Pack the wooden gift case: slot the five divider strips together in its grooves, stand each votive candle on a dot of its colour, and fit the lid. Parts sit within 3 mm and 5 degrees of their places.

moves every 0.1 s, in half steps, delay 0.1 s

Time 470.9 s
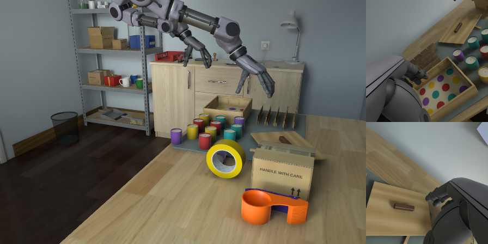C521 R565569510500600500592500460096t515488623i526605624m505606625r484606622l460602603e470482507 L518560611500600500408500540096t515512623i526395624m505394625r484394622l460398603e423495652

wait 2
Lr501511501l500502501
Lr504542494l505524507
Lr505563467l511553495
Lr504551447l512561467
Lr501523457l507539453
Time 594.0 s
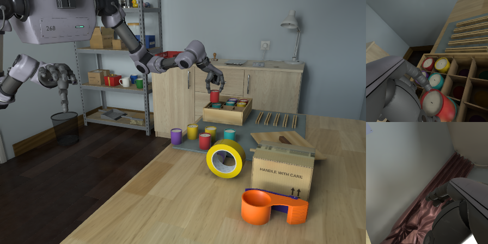C521 R421551445542553426536416459096t515488623i526605624m505606625r484606622l460602603e319573522 L541589602499600500412499453025t514481624i523427625m505456563r488458556l472460551e453561636

L534508573t504480496m500499500r500499500l500499499
L521508550500496500500
L510504521
hold
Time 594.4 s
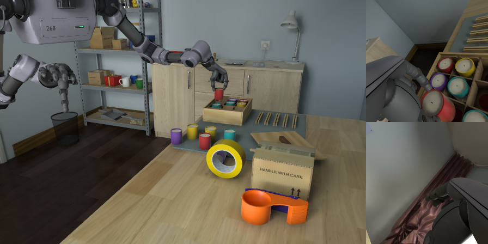C521 R421551445542553426536416459096t515488623i526605624m505606625r484606622l460602603e319573522 L547591615500600500414500449025t514481624i523427625m505455563r488457556l472459550e457550650

hold
hold
L500512502
L502528500498500500500
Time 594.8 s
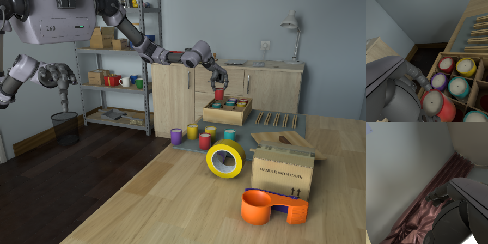C521 R421551445541553426536416460096t515488623i526605624m505606625r484606622l460602603e319573522 L547591615500600500414500449025t514481624i523427625m505455563r488457556l472459550e458549650

L500546500
L500552500
L500550500
L500542500
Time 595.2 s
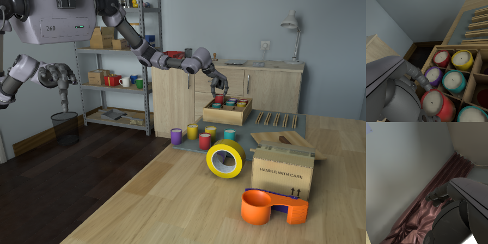C521 R421551445541553426536416460096t515488623i526605624m505606625r484606622l460602603e320573522 L547600615499600499414499449025t514481624i523427625m505455563r488457556l472459550e455553647

L500530500
L500522500
L500512500
L500508500
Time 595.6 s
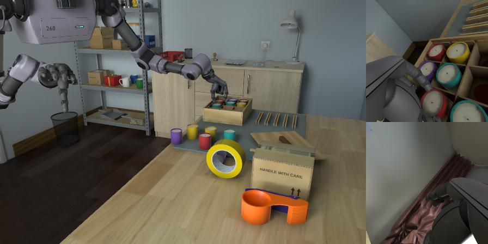C521 R421551445541553426536416459096t515488623i526605624m505606625r484606622l460602603e320573522 L547606615500600499414499449025t514481624i523427625m505455563r488457556l472459550e453557643

hold
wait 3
Lt503485498i499514497
Lt501495499i500505499
Lt500501500i500499500
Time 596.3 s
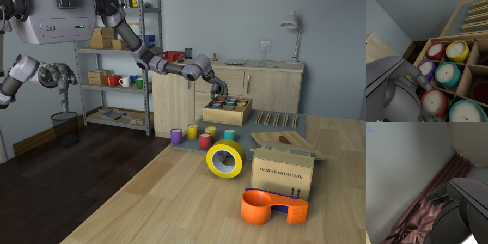C521 R421551445541553426536416460096t515488623i526605624m505606625r484606622l460602603e320573522 L547607615500600499414499449025t515481624i523427625m505455563r488457556l472459550e453557643

hold
Lt499501500
Lt500502500i500500499
L500498500t499503500i500499500
L498488500
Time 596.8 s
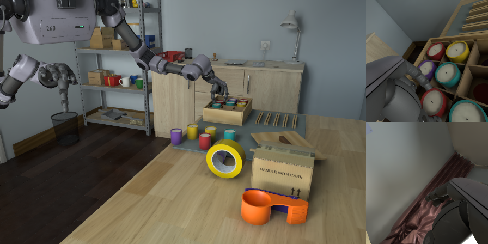C521 R421551445541553426536416460096t515488623i526605624m505606625r484606622l460602603e320573522 L547607615500600499414499449027t515482624i523424625m505455563r488457556l472459550e453557643

L498476498t499503500
L496460484
L492452465m500501503r500501502l500501502
L487464429t500499500m500500506r500501505l501502505
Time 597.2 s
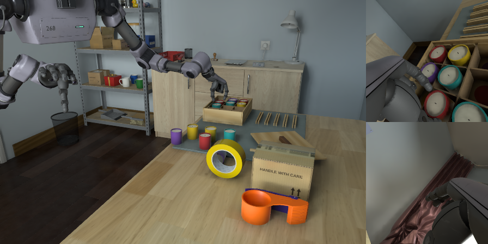C521 R421551445541553426536416460096t515488623i526605624m505606625r484606622l460602603e319573522 L547604615500600499414499449031t515485624i523423626m505455563r488457556l472459550e454556644

L480488404m500500506r500501505l501502506
L476504388m500500506r500501506l501502506
L474506388m500501505r500501505l500501504
L477506392i500499500m500501504r500501504
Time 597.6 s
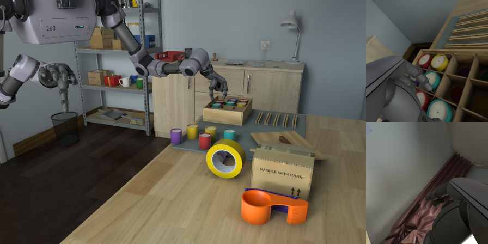C521 R421551445541553426536416460096t515488623i526605624m505606625r484606622l460602603e320573522 L543598597500600499414499449030t515484624i523424626m505456570r488459562l473462556e452564627

L477506390l500500501
L476506388l500500501
L477504390m500500501
L477504392502500500500
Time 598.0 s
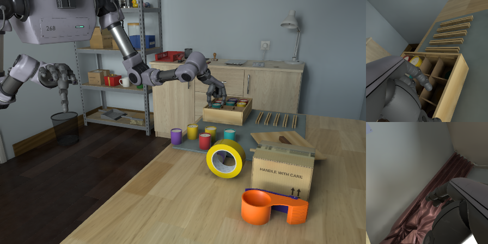C521 R421551445541553426535416460096t515488623i526605624m505606625r484606622l460602603e320573522 L538599574500600499414499449030t515484624i523423626m505457573r489460565l473462559e448570603

L477506390
L475506390
L475506390
L477506390
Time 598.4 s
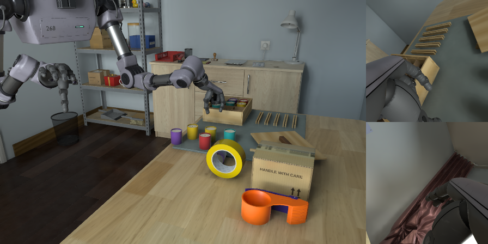C521 R421551445541553426535416460096t515488623i526605624m505606625r484606622l460602603e320573522 L533600552500600500414500449030t515484624i523423626m505457574r489460566l473462559e443568581

L477508396
L481514410
L485518429
L492514461
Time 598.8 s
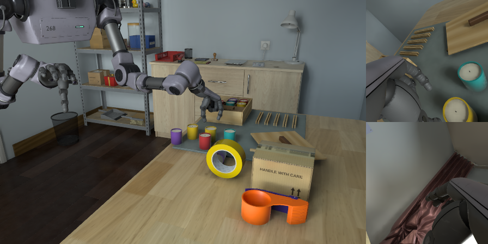C521 R421551445541553426535416460096t515488623i526605624m505606625r484606622l460602603e320573522 L529601533500600500414500449030t515484624i523423626m505457574r489460566l473462559e441562566

hold
L500502500
hold
Lt500502500i500498500
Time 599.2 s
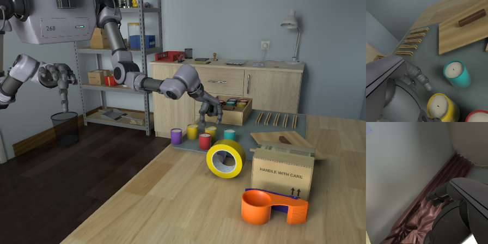C521 R421551445541553426536416460096t515488623i526605624m505606625r484606622l460602603e320573522 L527604525500600500414500449030t515484624i523423626m505457574r489460566l473462559e441560562

L500510500t500504500i500496500
L500520502
L500526502
L500524502
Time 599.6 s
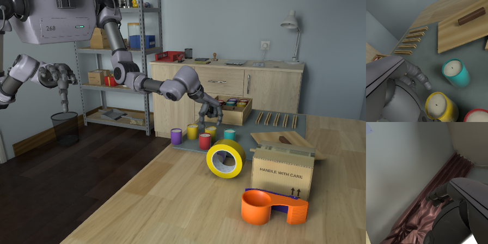C521 R421551445541553426536416460096t515488623i526605624m505606625r484606622l460602603e320573522 L527606525500600500414500449034t515487624i524420626m505457574r489460566l473462559e441560563

L500516500
hold
hold
hold
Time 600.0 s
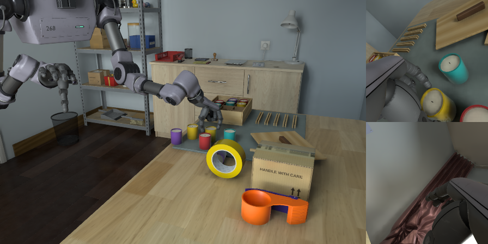C521 R421551445541553426536416460096t515488623i526605624m505606625r484606622l460602603e320573522 L527609526500600500414500449035t514488624i524419626m505457574r489460566l473462559e441561563

Lt501495500i500503500
Lt500494500i499507500
Li499510500
Lt500496500i500505500
Lt500501500i500501500
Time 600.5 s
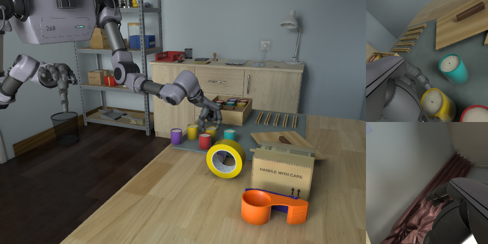C521 R421551445541553426536416460096t515488623i526605624m505606625r484606622l460602603e320573522 L527609526500600500414500449027t515483624i523426626m505457574r489460566l473462559e441561563

Lt501494499i500506499m500500499
Lt501487498i499513497m500500497r500500497l500500498
Lt502481497i499518496
L500480500m500500497r500500497l500500497
L500448500t502481496i498519495m500500497r500500497
L502416504m500500497l500500498
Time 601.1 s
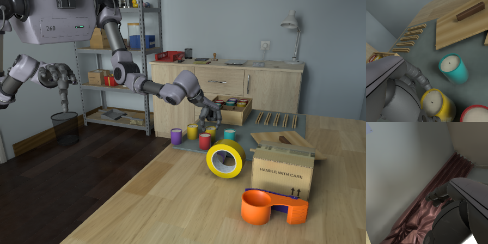C521 R421551445541553426536416460096t515488623i526605624m505606625r484606622l460602603e320573522 L527608526500600500414500449025t514481624i523427625m505457571r489460563l473462557e441561563

L505398514t503481496m500500497r500500497l500500498
L512414539m500500497r500499497l500500498
L520450578
L525488606m500500497r500499498l500499498
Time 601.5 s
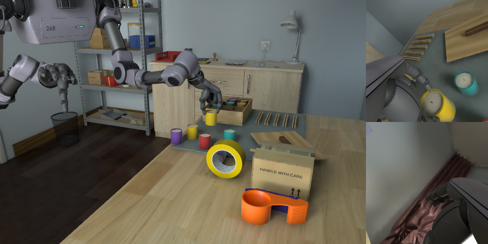C521 R421551445541553426536416460096t515488623i526605624m505606625r484606622l460602603e319573522 L528590529500600499414500449024t513481624i523427625m505457567r488459559l473462555e442560563

L526498618
L528500614t504482496m500499497r500499498l500499498
L530500612
L528500612
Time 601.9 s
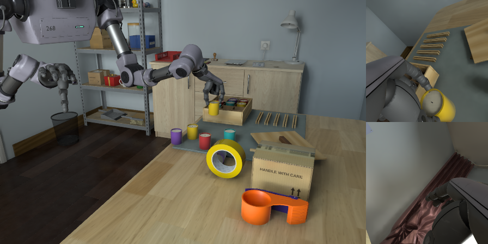C521 R421551445542553426536416459096t515488623i526605624m505606625r484606622l460602603e319573522 L534589551500600500414500449024t513481624i523427625m505456564r488458557l473461553e446566579

L526500612m500499499r500499499l500499499
L528500616
L528500616
L528500614
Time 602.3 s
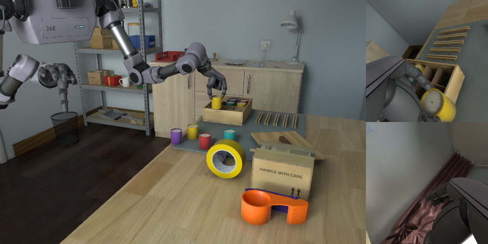C521 R421551445542553426536416460096t515488623i526605624m505606625r484606622l460602603e319573521 L538589571500600500414500449025t514481624i523427625m505455563r488457556l472461551e451568602

L528500612
L528500612
L528498616
L528500612
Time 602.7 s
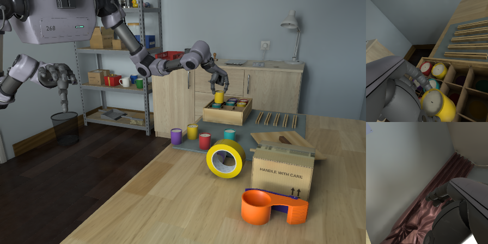C521 R421551445542553426536416460096t515488623i526605624m505606625r484606622l460602603e319573521 L545589598500600500414500449025t514481624i523427625m505455562r488457555l472460551e456561629

L528500614
L525504604
L521506588
L514508559
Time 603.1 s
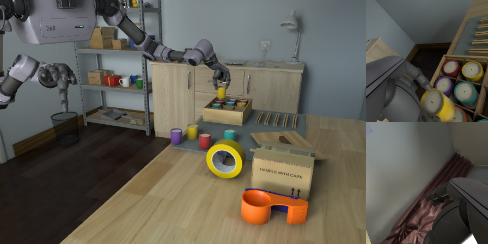C521 R421551445542553426536416459096t515488623i526605624m505606625r484606622l460602603e319573521 L551590621500600500414500449025t514481624i523427625m505455562r488457555l472460551e460544654

L507504527
hold
hold
hold
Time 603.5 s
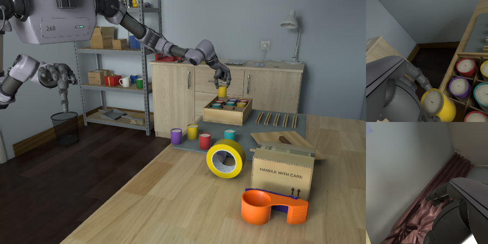C521 R421551445542553426536416460096t515488623i526605624m505606625r484606622l460602603e319573522 L552591629500600500414500449025t514481624i523427625m505455562r488457555l472460551e461537661

L502514500
L502530500
L500544500
L500552500
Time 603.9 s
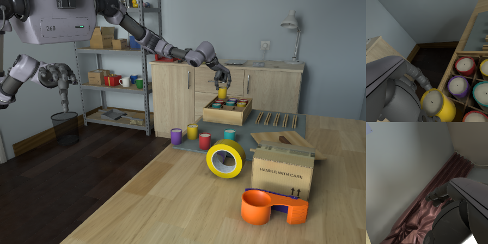C521 R421551445541553426536416460096t515488623i526605624m505606625r484606622l460602603e320573522 L553594628500600500414500449025t514481624i523427625m505455562r488457555l472460551e460540659

L500550500
L500544500
L500530500500500498500
L500522502
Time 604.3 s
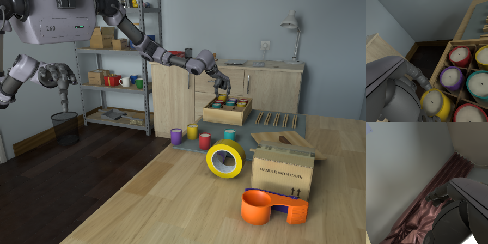C521 R421551445541553426536416460096t515488623i526605624m505606625r484606622l460602603e320573522 L553603628499600500414500449025t514481624i523427625m505455562r488457555l472460551e457548653

L500512500
L500508500
hold
hold
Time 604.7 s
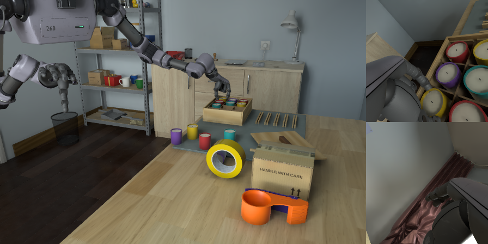C521 R421551445541553426535416460096t515488623i526605624m505606625r484606622l460602603e320573522 L553607628500600500414500449025t514481624i523427625m505455562r488457555l472460551e456550651

hold
L498496500
L496494500
L496498500
L498504502
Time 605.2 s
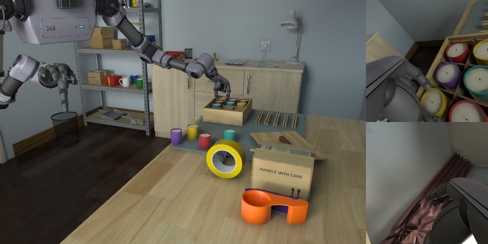C521 R421551445541553426536416460096t515488623i526605624m505606625r484606622l460602603e320573522 L552607628500600500414500449025t515481624i523427625m505455562r488457555l472460551e456550651

hold
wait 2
Lt501491499i499510498
Lt499500500i500501500
Lt500501500i500499500
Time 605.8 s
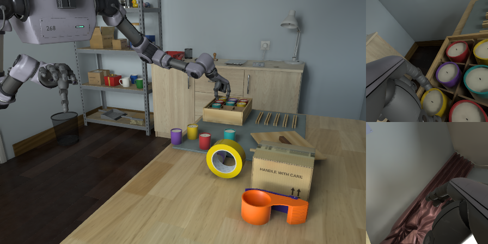C521 R421551445541553426535416460096t515488623i526605624m505606625r484606622l460602603e319573522 L552607628500600500414500449025t515481624i523427626m505455562r488457555l472460551e456550651

hold
Lt500501500i500499500
Lt499502500i500499500
Lt499504500i500498500
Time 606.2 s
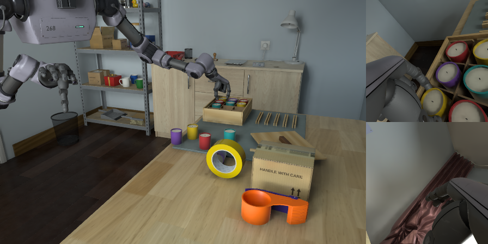C521 R421551445541553426535416460096t515488623i526605624m505606625r484606622l460602603e319573522 L552607628500600500414500449027t516482624i523425626m505455562r488457555l472460551e456550651

hold
L498496502
L498484502t498505500i500497500
L498466502
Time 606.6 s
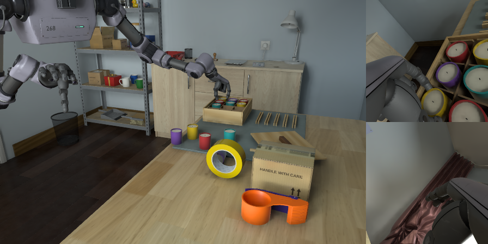C521 R421551445541553426536416460096t515488623i526605624m505606625r484606622l460602603e320573522 L552606628500600500414500449029t516483624i523424626m505455562r488457555l472460551e456550651

L500448500i500499500m500500501r500500501
L500438498t499500500i500501500m500501503r500501503l500501502
L502436498t500498500i500501500m500501506r500501505l500501504
L500452500m500500506r500501505l500501505
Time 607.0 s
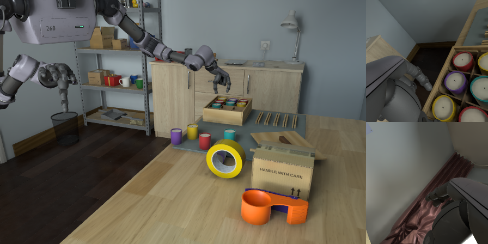C521 R421551445542553426536416460096t515488623i526605624m505606625r484606622l460602603e319573522 L552597629501600500414500449033t514487624i523422626m505455563r488457556l472461552e458543657

L500476500m500500506r500501505l500501505
Lm500500505r500501505l500501504
Lm500501504r500501504
Lm500501503r500501503l500500502
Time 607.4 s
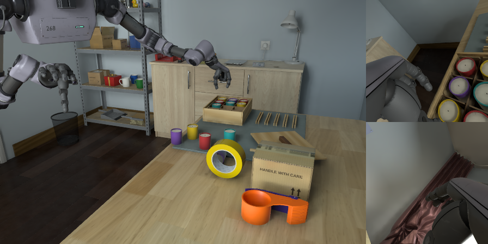C521 R421551445541553426536416460096t515488623i526605624m505606625r484606622l460602603e319573522 L552591629500600500414500449030t514485624i523423626m505456571r489459563l473462558e460537661

B502497501
B508488504
B516475509
B523463514
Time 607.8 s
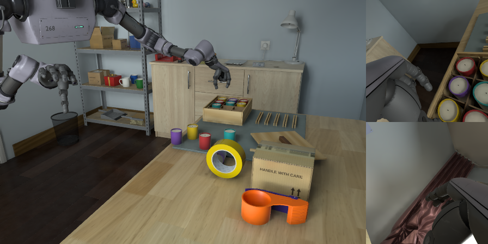C521 R421552443542553426536416459096t515488623i526605624m505606625r484606622l460602603e319573520 L551591628500600500414500449030t514485624i523423626m505457574r489460566l473462560e460537660

B529454517
B532449519
B533447519
B530451518
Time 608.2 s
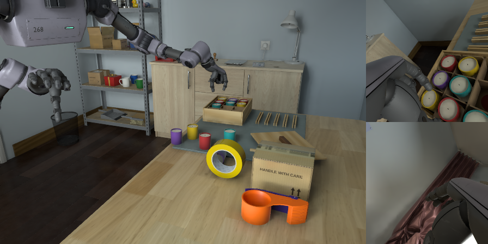C521 R424551423546553428538416462096t515488623i526605624m505606625r484606622l460602603e319573497 L545591613500600500417500444030t514485624i523423626m505457574r489460566l473462560e453537643

B526458515
B520468512
B512482507
hold
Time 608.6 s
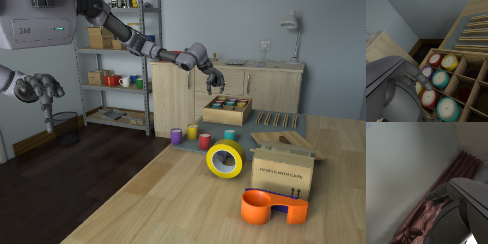C521 R427551405548553430539416463096t515488623i526605624m505606625r484606622l460602603e319573474 L540592600500600499419500441030t514485624i523423626m505457574r489460566l473462560e446537626

hold
hold
hold
hold
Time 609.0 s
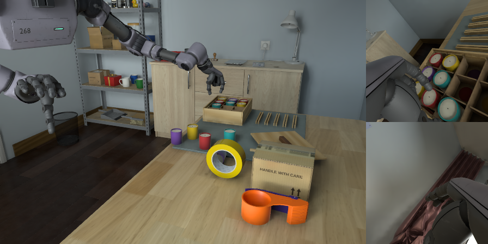C521 R427551406549553431539416463096t515488623i526605624m505606625r484606622l460602603e319573472 L540591602500600500419500441030t514485624i523423626m505457574r489460566l473462560e446537625

hold
hold
L502504468t500503500i500496500
L504508434500502500500
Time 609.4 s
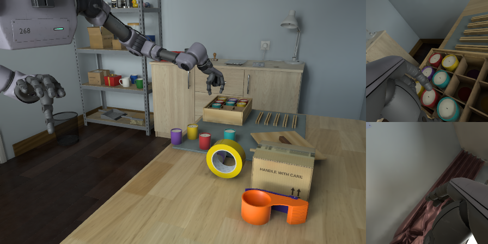C521 R427551406549553431539416463096t515488623i526605624m505606625r484606622l460602603e319573472 L540591601500600500419500441030t514485624i523423626m505457574r489460566l473462560e446537625

L506514402500504500500
L508514392500504500500
L508514388500504500500
L508512390500504500500
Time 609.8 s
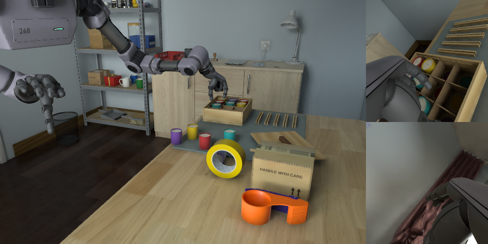C521 R427551406548553430539416463096t515488623i526605624m505606625r484606622l460602603e319573472 L541594584500600500418500443034t514487624i524419626m505457574r489460566l473462560e446554605

L508514390500504500500
L508514390500504500500
L508516388500504500500
L508514390500504500500
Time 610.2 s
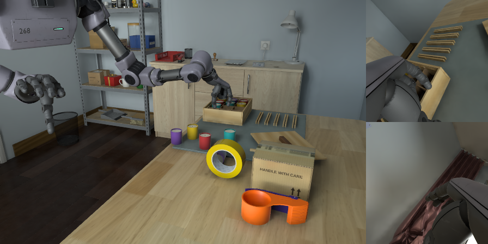C521 R427551406548553430539416463096t515488623i526605624m505606625r484606622l460602603e319573472 L543596559500600500416500445034t514488624i524419626m505457574r489460566l473462560e447564579

L506514392500504500500
L506514390500506500500
L508516390
L508516392500504498500
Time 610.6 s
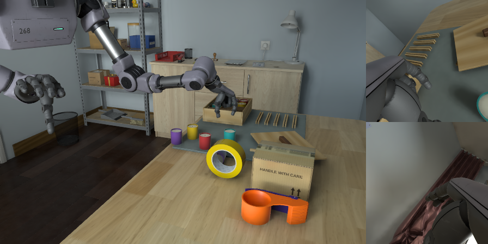C521 R427551406548553430539416463096t515488623i526605624m505606625r484606622l460602603e319573472 L544599536499600500414499448034t514488624i524419626m505457574r489460566l473462560e448565557

L506520406
L504522430500502500500
L502516462
hold
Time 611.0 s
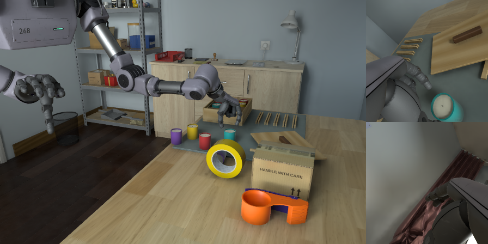C521 R427551406548553430539416463096t515488623i526605624m505606625r484606622l460602603e319573472 L545603518499600500414500450034t514488624i524419626m505457574r489460566l473462560e449561541

hold
hold
hold
hold
L500510500
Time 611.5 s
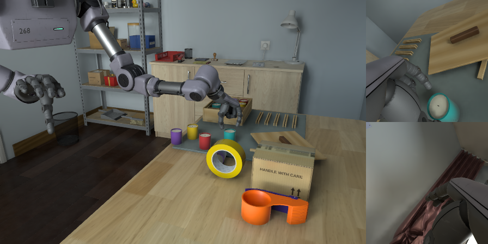C521 R427551406549553430539416463096t515488623i526605624m505606625r484606622l460602603e319573472 L545604518500600500414500450034t514488624i524419626m505457574r489460566l473462560e449560540

L500522500
L500528500
L500524500
L500514500
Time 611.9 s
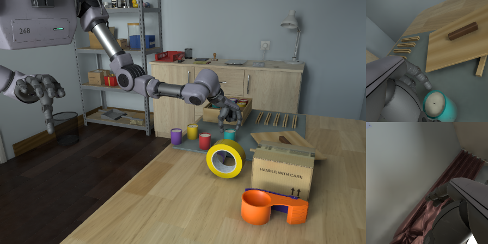C521 R427551406549553430539416463096t515488623i526605624m505606625r484606622l460602603e319573472 L545608518500600500414500450034t514488624i524419626m505457574r489460566l473462560e449560540

hold
L500502500
hold
Lt501497500i500502500
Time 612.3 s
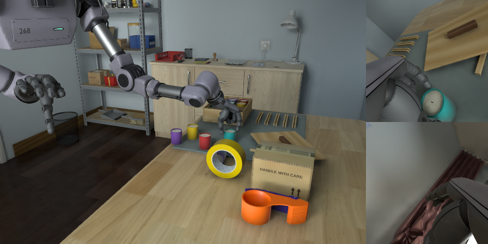C521 R427551406549553430539416463096t515488623i526605624m505606625r484606622l460602603e319573472 L545609518500600500414500450034t514488624i524419626m505457574r489460566l473462560e449560540

Lt501494500i500505500
hold
Li500505500
Lt500497500i500505500
Lt500502500i500502500
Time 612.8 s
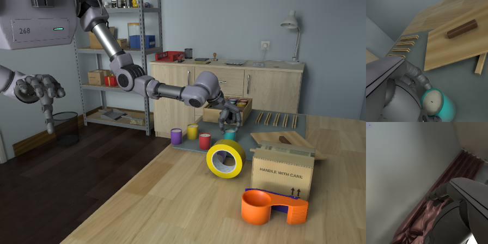C521 R427551406549553430539416463096t515488623i526605624m505606625r484606622l460602603e319573472 L545609518500600500414500450027t515483624i523424626m505457574r489460566l473462560e449560540

Lt500495500i500506499m500500499l500500499
Lt501487498i499512497m500500497r500500497l500500497
L500494500t501480497i498517496
L500468500m500500497r500500497
L502438500t502481496i498518496m500500497r500500497l500500498
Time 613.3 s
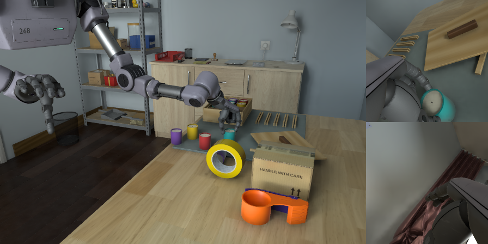C521 R427551406549553430539416463096t515488623i526605624m505606625r484606622l460602603e319573472 L545609518500600500414500450025t514481624i523427625m505457572r489460564l473462557e449560540

L504412504t503481496m500500497l500500498
L504406512t504482496m500500497r500500497l500500498
L512428544m500500497r500499497l500500498
L522462576
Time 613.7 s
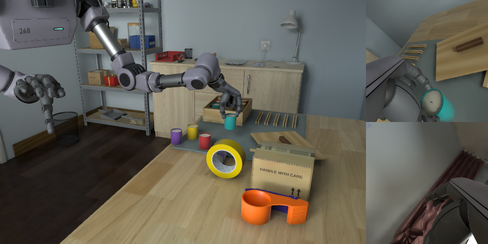C521 R427551406549553430539416463096t515488623i526605624m505606625r484606622l460602603e319573472 L546591520500600500414500450024t514480624i523426626m505457568r489460560l473462555e451560540

L528488600m500500497r500499497l500499498
L528496602
L528500602
L528500602i498519495m500499498r500499499l500499498
